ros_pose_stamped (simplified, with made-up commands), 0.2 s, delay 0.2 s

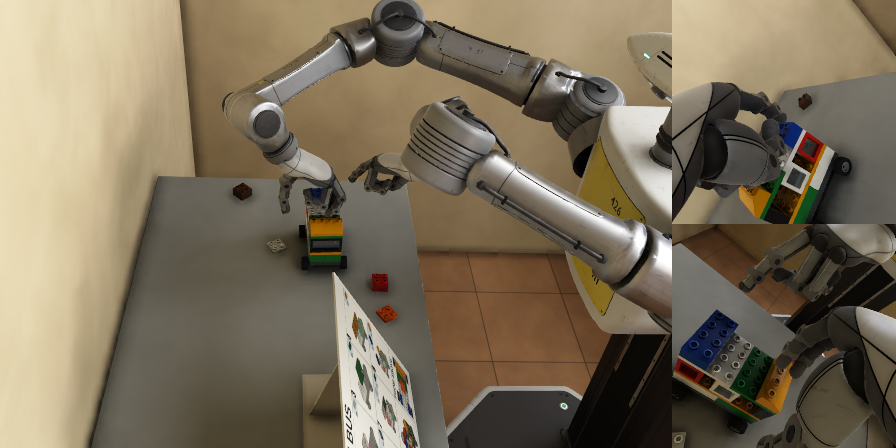R 602 -207 158, 8 1 -100, -100 -4 -8, 67, tips 12 9 134, 26 92 136, 7 92 136, -11 43 71. L 463 -250 143, 34 2 -94, -78 57 -26, 0, tips 27 -85 102, 31 -119 131, 5 -44 71, -11 -41 63. Base. Camera 642 878 1076, -7 -75 -66, -100 4 6
right_pose: {position: {x: 0.6020, y: -0.2071, z: 0.1579}, orientation: {x: -0.719, y: 0.694, z: -0.025, w: 0.030}}
right_gripper: {position: 0.0668}
right_thumb: {thumb_x: 0.0119, thumb_y: 0.0093, thumb_z: 0.1336}
right_index: {index_x: 0.0260, index_y: 0.0922, index_z: 0.1356}
right_middle: {middle_x: 0.0070, middle_y: 0.0923, middle_z: 0.1356}
right_ring: {ring_x: -0.0107, ring_y: 0.0433, ring_z: 0.0713}
left_pose: {position: {x: 0.4631, y: -0.2498, z: 0.1427}, orientation: {x: -0.457, y: 0.873, z: -0.068, w: 0.156}}
left_gripper: {position: 0.0000}
left_thumb: {thumb_x: 0.0272, thumb_y: -0.0852, thumb_z: 0.1020}
left_index: {index_x: 0.0313, index_y: -0.1188, index_z: 0.1310}
left_middle: {middle_x: 0.0054, middle_y: -0.0437, middle_z: 0.0707}
left_ring: {ring_x: -0.0105, ring_y: -0.0405, ring_z: 0.0633}
base: {forward: 0.0000, left: 0.0000, turn_left: 0.000}

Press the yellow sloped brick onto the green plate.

right_pose: {position: {x: 0.6022, y: -0.2067, z: 0.1578}, orientation: {x: -0.719, y: 0.694, z: -0.025, w: 0.030}}
right_gripper: {position: 0.0667}
right_thumb: {thumb_x: 0.0116, thumb_y: 0.0088, thumb_z: 0.1337}
right_index: {index_x: 0.0260, index_y: 0.0920, index_z: 0.1356}
right_middle: {middle_x: 0.0070, middle_y: 0.0921, middle_z: 0.1356}
right_ring: {ring_x: -0.0107, ring_y: 0.0431, ring_z: 0.0712}
left_pose: {position: {x: 0.4641, y: -0.2498, z: 0.0795}, orientation: {x: -0.458, y: 0.871, z: -0.076, w: 0.158}}
left_thumb: {thumb_x: 0.0272, thumb_y: -0.0850, thumb_z: 0.1028}
left_middle: {middle_x: 0.0058, middle_y: -0.0433, middle_z: 0.0698}
left_ring: {ring_x: -0.0106, ring_y: -0.0405, ring_z: 0.0632}
base: {forward: -0.0001, left: -0.0001, turn_left: 0.000}
